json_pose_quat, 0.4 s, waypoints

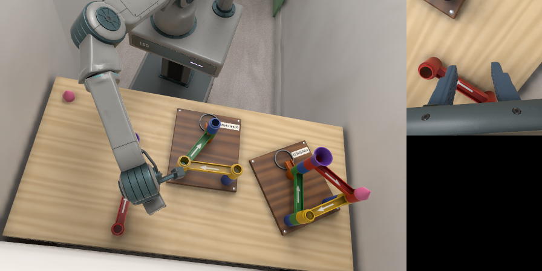R 667 156 902, -10 10 -99, 66 75 1, 43. Base. Camera 818 200 1769, -40 4 -92, -30 94 17
{"arm": {"position": [0.667, 0.156, 0.902], "rotation": [0.066, -0.354, -0.933, -0.028], "gripper": 0.043}, "base": [0.000, 0.000, 0.000]}

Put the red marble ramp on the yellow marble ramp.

{"arm": {"position": [0.682, 0.118, 0.877], "rotation": [0.034, -0.140, -0.990, -0.006]}}
